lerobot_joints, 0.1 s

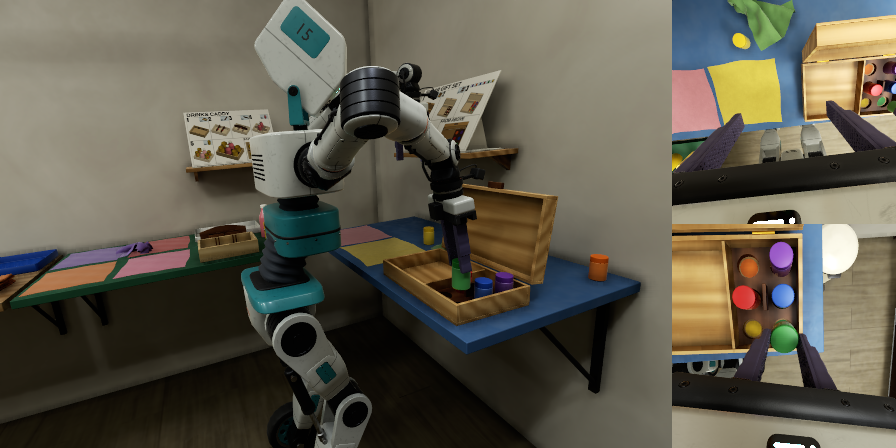R joints 29 113 -37 138 -89 64 -130, 302 -399 933, 17 -4 -99, -23 -97 0, 41. L joints 128 4 -100 69 -52 98 -116, 440 -17 1162, 0 0 -100, 0 -100 0, 128. Torso joints 355. Base. Camera -244 -1001 1234, 36 90 -23, 92 -39 -8
{"right_j1.pos": 28.6, "right_j2.pos": 112.7, "right_j3.pos": -37.4, "right_j4.pos": 137.9, "right_j5.pos": -89.1, "right_j6.pos": 64.4, "right_j7.pos": -130.1, "right_grip.pos": 32, "left_j1.pos": 128.1, "left_j2.pos": 3.7, "left_j3.pos": -100.0, "left_j4.pos": 68.6, "left_j5.pos": -52.1, "left_j6.pos": 97.7, "left_j7.pos": -116.0, "left_grip.pos": 100, "t1.pos": 355.2, "forward.pos": 0.0, "left.pos": 0.0, "turn_left.pos": 0.0}

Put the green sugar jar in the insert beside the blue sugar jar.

{"right_j1.pos": 25.9, "right_j2.pos": 110.4, "right_j3.pos": -40.5, "right_j4.pos": 138.0, "right_j5.pos": -95.4, "right_j6.pos": 61.5, "right_j7.pos": -127.2, "right_grip.pos": 24, "left_j1.pos": 128.1, "left_j2.pos": 3.8, "left_j3.pos": -100.0, "left_j4.pos": 68.6, "left_j5.pos": -52.1, "left_j6.pos": 97.7, "left_j7.pos": -116.0, "left_grip.pos": 100, "t1.pos": 355.3, "forward.pos": 0.0, "left.pos": 0.0, "turn_left.pos": 0.0}
